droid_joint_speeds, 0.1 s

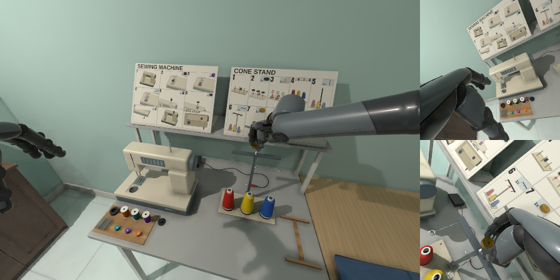R joints 119 71 -128 106 83 -32 52, 659 -221 345, 0 -1 -100, 98 20 0, 19, tips 17 29 123, 25 66 125, 6 63 124, -13 42 57. L joints -9 83 58 127 -87 99 -145, 359 299 518, 6 -4 -100, -100 -7 -5, 96, tips 17 13 122, 29 -106 123, 6 -107 125, -18 -107 121. Torso joints 735. Base. Head -3 34. Camera 139 -5 729, 83 -4 -56, -5 -100 0

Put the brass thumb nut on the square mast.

[-0.08, 0.03, -0.03, 0.03, -0.16, 0.07, 0.10, 0.95, 0.000, 0.000, 0.000, 0.000, 0.000, 0.000, 0.000, 0.000, 0.000, 0.000, 0.000, 0.000, 0.00, 0.01, 0.00, 0.00, 0.00, 0.00, 0.00, 0.00, 0.000, 0.000, 0.000, 0.000, 0.000, 0.000, 0.000, 0.000, 0.000, 0.000, 0.000, 0.000, 0.000, 0.000, 0.000, 0.00, 0.00, 0.00]
